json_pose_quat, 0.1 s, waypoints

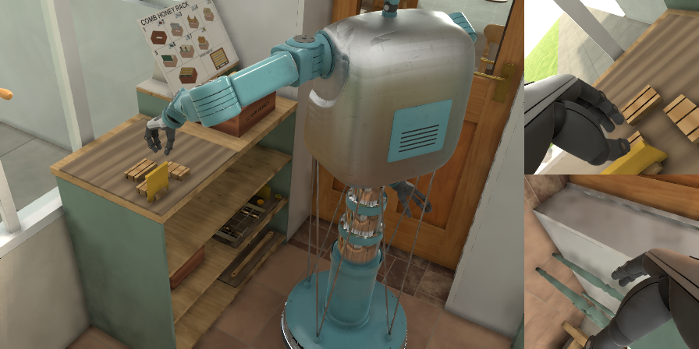R 60 -292 611, -85 -6 -52, 23 -93 -27, 96, tips 15 -12 123, 21 106 124, 4 106 125. L 271 568 959, 3 3 -100, -82 -57 -4, 19, tips 15 -30 124, 24 -63 125, 6 -64 126. Base. Camera -1049 853 1822, 74 -34 -58, -40 -91 3
{"right": {"position": [0.060, -0.292, 0.611], "rotation": [0.062, -0.855, -0.171, 0.485], "gripper": 0.096, "thumb": [0.015, -0.012, 0.123], "index": [0.021, 0.106, 0.124], "middle": [0.004, 0.106, 0.125]}, "left": {"position": [0.271, 0.568, 0.959], "rotation": [0.021, -0.885, 0.464, -0.004], "gripper": 0.019, "thumb": [0.015, -0.030, 0.124], "index": [0.024, -0.063, 0.125], "middle": [0.006, -0.064, 0.126]}, "base": [0.000, 0.000, 0.000]}

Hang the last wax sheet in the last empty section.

{"right": {"position": [0.059, -0.291, 0.612], "rotation": [0.061, -0.856, -0.175, 0.483]}, "left": {"position": [0.242, 0.594, 0.945], "rotation": [0.022, -0.887, 0.461, -0.005], "index": [0.023, -0.064, 0.125], "middle": [0.006, -0.064, 0.125]}}
